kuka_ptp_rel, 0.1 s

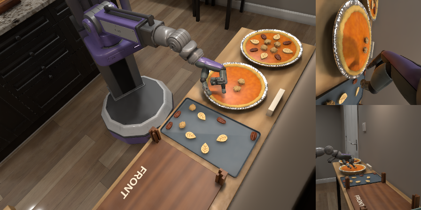R joints -17 97 44 1 -39 -63, 721 193 915, 66 -34 -67, 46 89 0, 18, tips 15 22 122, 15 74 123, 6 36 86, -9 32 78, -18 32 70. Torso joints 495. Base. Camera 1094 -153 1543, -57 17 -80, 49 85 -17

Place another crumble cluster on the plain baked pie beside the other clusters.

PTP_REL {A1 1.77, A2 0.05, A3 -3.5, A4 -1.58, A5 -0.12, A6 2.02}
